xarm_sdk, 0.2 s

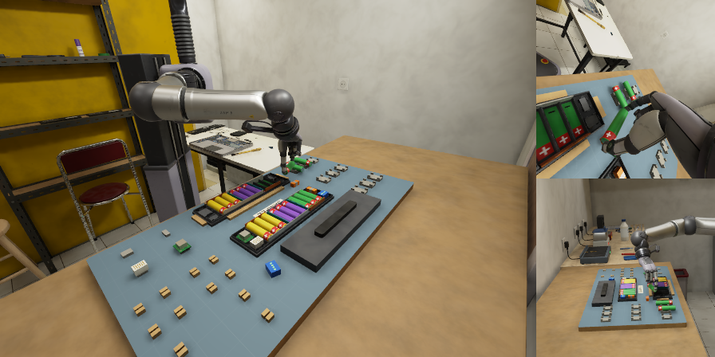R 425 -364 82, 0 -1 -100, 34 94 -1, 41, tips 13 3 105, 13 76 105, 5 37 53, -8 36 47. Base. Camera 420 -1004 350, -8 90 -44, 100 7 -4
arm.set_servo_cartesian([424.6, -363.7, 82.2, -179.7, 0.4, 160.2])
arm.set_gripper_position(432)
arm.move_thumb(12.7, 3.0, 104.6)
arm.move_index(12.9, 75.8, 105.3)
arm.move_middle(5.3, 37.3, 52.8)
arm.move_ring(-8.1, 35.8, 47.1)
base.move(0.0, 0.0, 0.0)

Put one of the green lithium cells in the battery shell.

arm.set_servo_cartesian([389.1, -378.3, 82.4, -180.1, 0.0, 189.7])
arm.set_gripper_position(269)
arm.move_thumb(12.7, 14.7, 104.8)
arm.move_index(13.4, 65.2, 105.4)
arm.move_middle(5.3, 37.4, 52.7)
arm.move_ring(-8.1, 35.4, 47.4)
base.move(-0.1, -0.2, 0.0)
